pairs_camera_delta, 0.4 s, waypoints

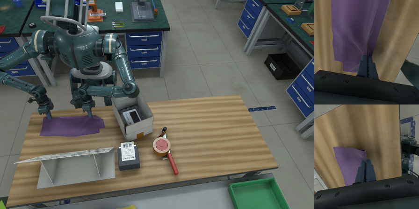R -713 86 1317, -4 77 63, -14 -63 76, 2. L -453 72 1344, -3 78 62, -13 -62 77, 2. Base. Camera 1167, 5 -61 -79

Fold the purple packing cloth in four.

R: position x=-2 y=-6 z=+20 rotation rx=-1.1 ry=+0.1 rz=-0.1 grip=-2 | L: position x=-1 y=-6 z=+21 rotation rx=-0.2 ry=+0.0 rz=-0.1 grip=-1 | base forward=+0 left=+0 turn_left=+0.0
